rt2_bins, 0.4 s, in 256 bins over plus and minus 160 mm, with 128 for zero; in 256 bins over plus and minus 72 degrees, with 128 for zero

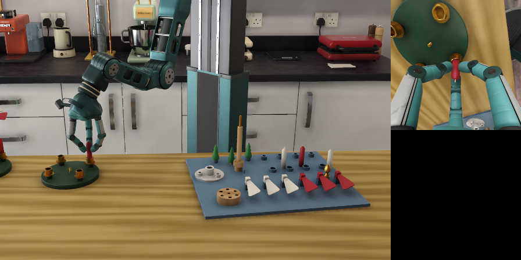R 526 73 77, 1 2 -100, -99 15 -1, 13, tips 0 -15 151, 12 7 151, -13 8 152. Base. Camera 1216 1168 600, -68 -65 -35, -69 72 1

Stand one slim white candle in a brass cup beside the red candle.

0 128 128 138 128 128 128 218 128 125 129 131 130 129 126 129 129 128 128 128
